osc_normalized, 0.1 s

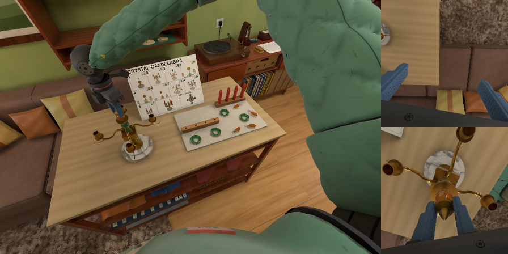R 613 166 279, 0 0 -100, -68 -74 0, 26. L 538 598 556, 0 0 -100, 0 100 0, 110. Base. Head -9 50. Camera 137 -63 706, 63 -8 -78, -16 -99 -3

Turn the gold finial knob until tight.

[0.000, 0.000, 0.000, 0.000, 0.000, 0.000, 0.23, 0.000, 0.000, 0.000, 0.000, 0.000, 0.000, -1.00, 0.000, 0.000, 0.000, 0.000, 0.000]
